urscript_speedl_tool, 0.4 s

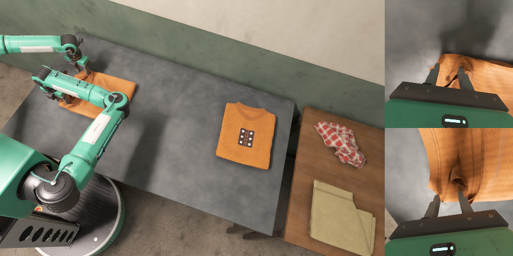R -582 1140 666, 0 100 0, 95 0 -32, 44. L -514 1142 859, 0 100 -1, 95 0 -32, 44. Base. Camera 1175, 7 90 42, 100 -8 0

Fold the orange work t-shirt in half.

speedl(in_tool([0.002, -0.005, -0.033, 0.00, 0.00, 0.00]), a=5) # right
rq_move(154) # right
speedl(in_tool([0.001, -0.005, -0.033, 0.00, 0.03, 0.02]), a=5) # left
rq_move(154) # left
set_base([0.000, 0.000, 0.000])
